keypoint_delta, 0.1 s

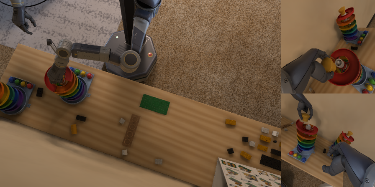R -611 1159 628, 23 96 -15, -28 -8 -96, 23, tips 15 21 124, 15 73 125, 6 44 74, -10 40 66, -22 39 60. L -436 1161 347, 0 100 0, 71 0 71, 32, tips 15 -23 124, 24 -70 125, 6 -69 125, -10 -43 56, -22 -42 51. Base. Camera 2250, 0 98 21, 100 0 0

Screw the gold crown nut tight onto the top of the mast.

R498501500500499496502500505t500500500i500500500m500500500r500500500l500500500 L480506505489501490511501511t500482496i498512497m500510496r500500500l500500500 B500500500
